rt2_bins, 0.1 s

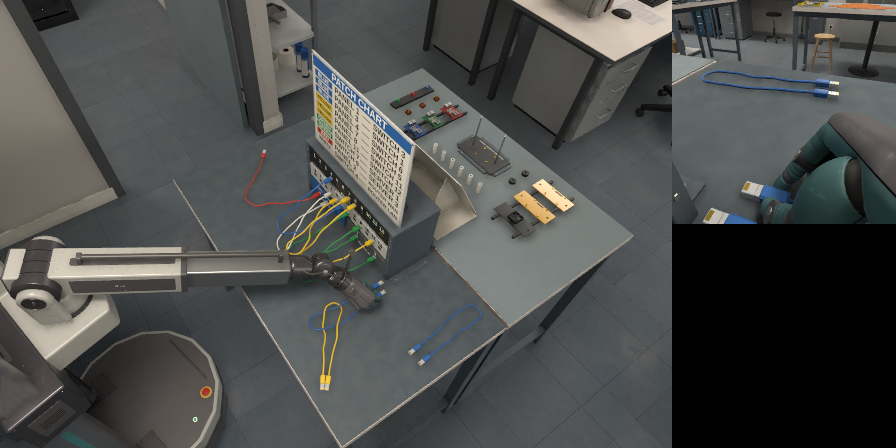R 714 -595 13, 58 -14 -80, -24 -97 -1, 0, tips 18 37 122, 16 60 122, 7 34 83, -8 30 75, -17 31 66. Base. Camera 76 -991 1400, 44 40 -80, 67 -75 0

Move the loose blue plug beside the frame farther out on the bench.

0 128 128 127 128 128 128 255 128 128 128 128 128 128 128 127 127 128 128 127 128 128 127 128 128 128
